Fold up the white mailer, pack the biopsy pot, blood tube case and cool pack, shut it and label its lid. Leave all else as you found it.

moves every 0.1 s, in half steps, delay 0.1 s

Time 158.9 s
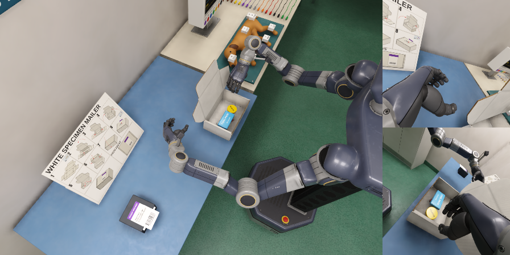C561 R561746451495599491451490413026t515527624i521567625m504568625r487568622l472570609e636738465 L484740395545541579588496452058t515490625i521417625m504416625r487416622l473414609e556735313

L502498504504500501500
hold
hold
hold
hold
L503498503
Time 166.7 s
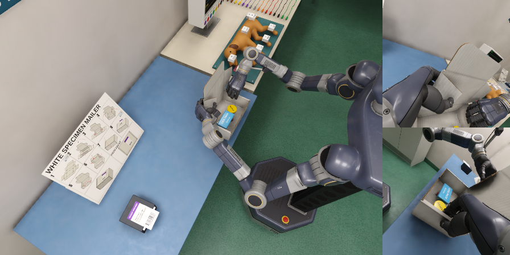C561 R561762450493599491451489413003t516536624i522554625m503554624r487555621l472555610e640746461 L523735421547535581586500450025t514474624i521435625m504435625r487437622l473435610e569751314

L501500511t501492498i500506498m500504499r500503500l500503500
Lt501491498i500506499m500504499r500503500l500503500
L500500503
Lt502492499i500506499m500503500l499502500
Lt502492498i499507498m500503500r500502500l499503500
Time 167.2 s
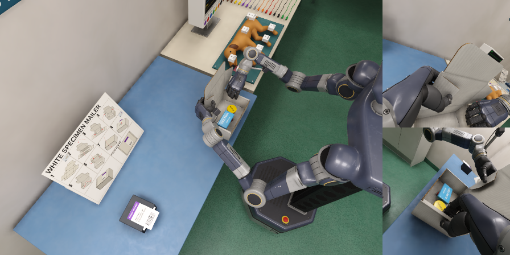C561 R561762450493599491451489413003t516536624i522554625m503554624r487555621l472555610e640746461 L523735423547536581587500450009t514465622i521442624m504441624r487442622l473440610e569751315

Rt505540477i497477488m501490495 Lt502491498i499508498m500504500r500503500l500503500
R503522500t502521492i498489495m501495498r501497499l501498499 L502504501t501489497i499509498m501505499l500503500
R503518500500500497500t500499500i500501500m500501500r500501500l500501500 L502510501t502487496i500510497r500503500
R501512498500500500500t500498500i500502500m500502500r500502500l500502500 L503516503t502485495i500511496m500506498r501504498l500503500
R501506498t500498500i501502500m500503500r500503500l500503500 L505520504t501483494i500512496m500506498r501504498
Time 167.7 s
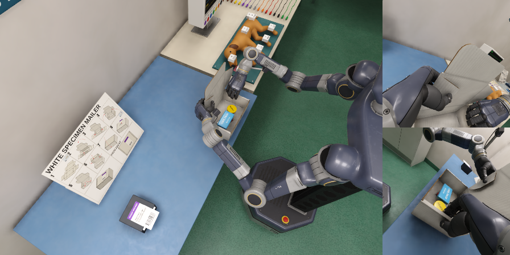C561 R561763450494599492452490413006t515534624i521555626m504556624r487555622l472556610e640746460 L522736423547535581587500450006t515465623i521444624m505444624r487445622l472444610e569751315

R512490495t500497500i501503500m500504500r500504500l500504500 L505520504t500482494m500506498r501504498
R531476484t500493500i500510500m500509500r500510500l500511500 Lt499481493i499513495r500502499
R544458481t500485500i500517500m500516501r500515500l499517500 Lt498480492m500507497
R546440491t500479500i499523500m500523501r500519500l500522500 Lt498480492i498515494r500503499
R541430513493506496500t500484500i499518500l499517500e519476536 Lt498479491m501508496
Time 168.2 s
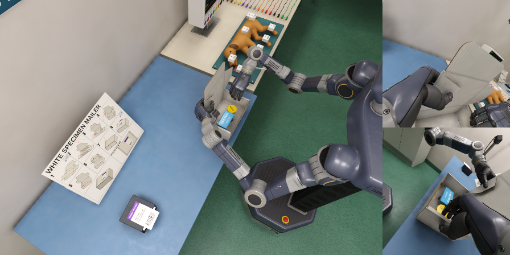C561 R566758447493599492451489413025t515526624i522566626m503566625r487566622l472567610e643748460 L522736423546534582587501450005t517464623i522444625m504444625r487445621l472446610e570752315

R534430538482518493500r500512500l501511499e530462555 L506516505
R525446554472528490500e530472540 Lt497477490i499516493m501509496r501504498
R517470558463536488500
R513482557460540485500 Lt497476489i499518492m500509495
R513486557460542485500 Lt497475488m500510495
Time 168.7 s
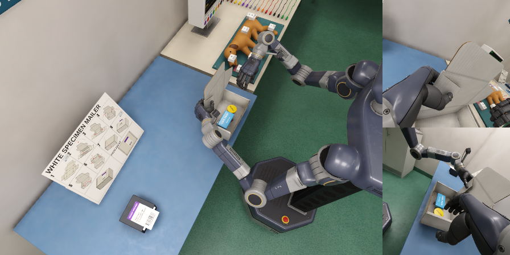C561 R575742456496596473434477428058t515510624i521583626m503583625r487584622l472586609e649742468 L522736423546535582587501450004t517463623i520444625m505445625r488446621l472446610e570752315

R513488557460542485500
R514488555460540485500 Lt497473488i502520491
R510488554462540487500
R502490554462542487500 Lt497472486i501521490m500511494
R487494551460542485500 Lt496470485i498519491
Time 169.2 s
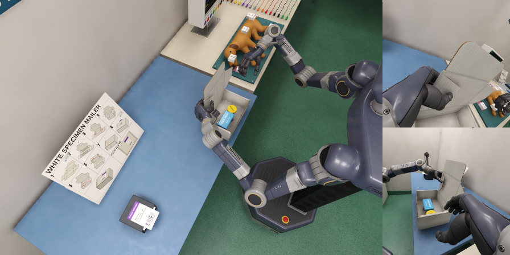C561 R578738471491580441410468471058t515510624i521583626m503583625r487584622l473586609e655745468 L522737423546535582587501450004t518463623i522444625m504445624r488446621l472446610e570752315

R465498549460542485500
R441504547463540485500 Lt496469484i500522489m501512493
R420508543463540485500 Lt497469484i503524488m502513493
R409510539462542487500 Lt497468483r501505498
R404510538462542487500
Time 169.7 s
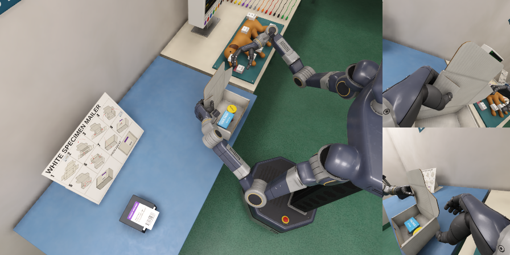C561 R565737484473556421404480519058t515510624i521583626m503583625r487584622l473586609e652744468 L522736423546535582587501450004t517463622i519444625m503445624r488446621l472446610e570752315

R415510534466538488500 Lt496466482i499523489m501513493
R432508527472532490500
R458504517484520494500
R482502506
R497500500500502500500 Lt495467482i500524488r500504498
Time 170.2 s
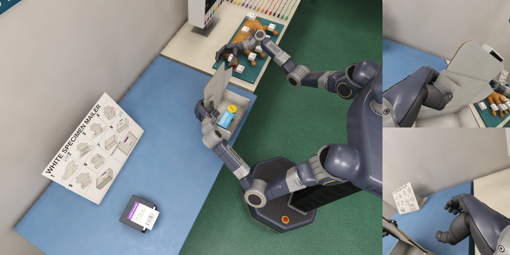C561 R543739492453536419414500551058t515510624i521583626m503583625r487584622l473586609e643741467 L522737423546535582587501450004t517463622i520444625m505445624r488446621l472446610e570752315

hold
hold
R494500485
R482500462 Lt494467482i499523488m500514492
R483500445
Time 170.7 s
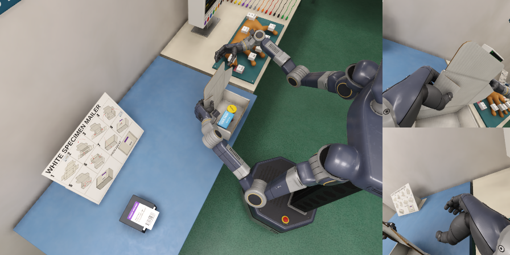C561 R543739491452536420414500551058t515510624i521583626m503583625r487584622l473586609e643742466 L522737423546535582587501450004t517463622i520444625m505445624r487446621l472446610e570752315

R494500438
R514500442 Li498522489
R535498454e535534479
R545498461
R540498458
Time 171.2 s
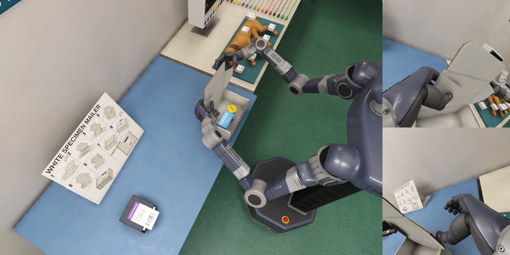C561 R544739476452536420414500551058t515510624i521583626m503583625r487584622l473586609e648751459 L522737423547535581587500450004t518463623i521444625m509445624r487446621l472446610e570752315

R528500450
R511500442
R494496441t500495501 Li498521489m496515491l501501499
R480492445t499495501
R481492464t500495501 Ll502503499
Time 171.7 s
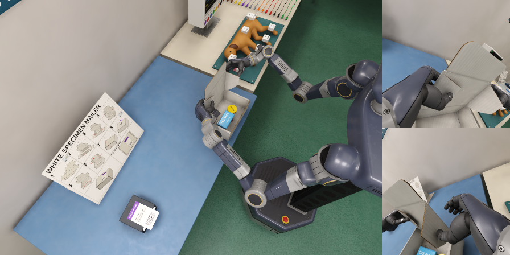C561 R549738463452536420414500551055t515513624i521583626m503583625r487584622l473586609e653758452 L522737423547535581587501450004t518464623i522445625m509445624r487446621l473446609e570752315

R490494484t501497500 Li497520490l502502499
hold
hold
Rt502500500
Lm496516490l501500500
Rt503501500
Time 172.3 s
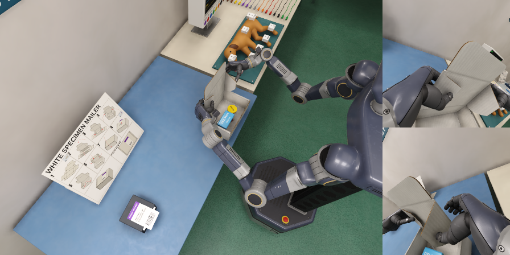C561 R546737458453536420414500551060t514508624i521583626m503583625r487584622l473586609e652758451 L522737423547535581587500450004t518464623i523445625m509445624r487446621l474446609e570752315

R500502500t503502500
hold
R500500500t502503500
hold
Rt501504500
R500498497t500506500i500495500m501495500r500495500l500496500
R496496492
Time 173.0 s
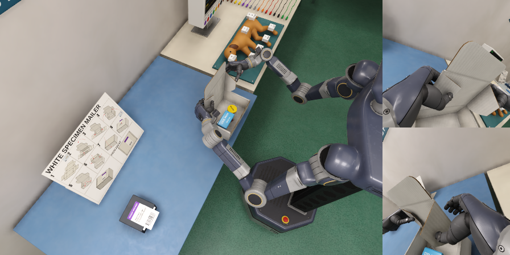C561 R546737458453536419414500551060t515508624i521583626m503583625r487584622l473586609e652758451 L522737423547535581587501450004t518463623i523444625m507445624r487446621l474446609e570752315

R491496485i500495500m500495500r500495500l500496500
R491496482t501505500i500495500m500495500r500495500l500496500
R491496482t501505500i500495500m500495500r500495500l500496500
R490496484t501505500i500495500m500495500r500495500l500496500
R489496485t502500500i500494500m500495500r500495500l500496500
